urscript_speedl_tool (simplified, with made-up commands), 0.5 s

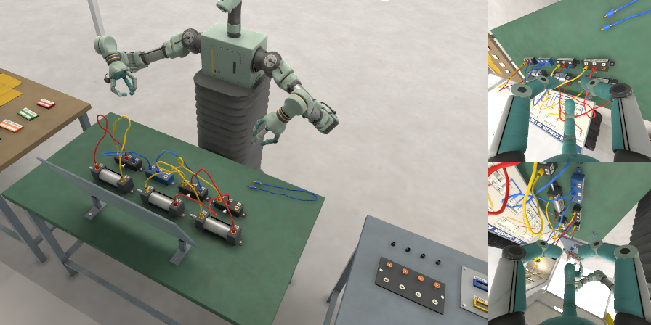R -454 885 1264, 48 64 -60, 78 -1 62, 28, tips 0 -22 133, 19 11 133, -19 11 133. L 105 903 1020, -54 84 6, 83 54 -10, 40, tips 0 28 147, 25 -14 147, -24 -14 147. Base. Camera 1234, 4 71 70, 100 -6 0

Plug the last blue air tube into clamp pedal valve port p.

right: speedl(in_tool([-0.003, 0.002, 0.002, 0.00, 0.00, 0.00]), a=5)
right: rq_move(205)
right: set_thumb([0.000, 0.000, 0.000])
right: set_index([0.000, 0.000, 0.000])
right: set_middle([0.000, 0.000, 0.000])
left: speedl(in_tool([-0.001, 0.003, -0.001, 0.00, 0.00, 0.00]), a=5)
left: rq_move(183)
left: set_thumb([0.000, 0.000, 0.000])
left: set_index([0.000, 0.000, 0.000])
left: set_middle([0.000, 0.000, 0.000])
set_base([-0.027, 0.180, 0.007])
